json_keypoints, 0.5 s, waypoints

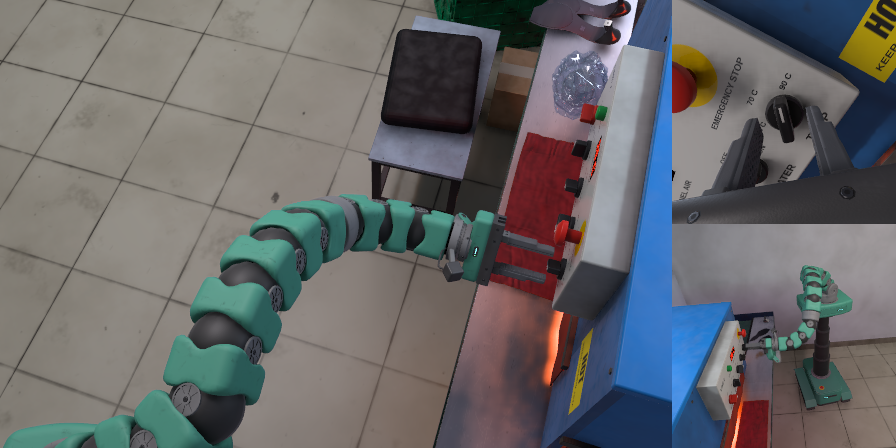R 500 -597 1076, -16 -99 0, -63 10 -77, 39. Camera -18 -404 2119, 46 13 -88, 17 -98 -5
{"arm": {"points": [519.5, -478.9, 1075.3, 519.0, -600.3, 1098.4, 481.8, -594.5, 1053.1]}}

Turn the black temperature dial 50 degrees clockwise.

{"arm": {"points": [530.1, -415.9, 1074.1, 529.7, -537.3, 1097.4, 491.9, -531.4, 1052.5]}}
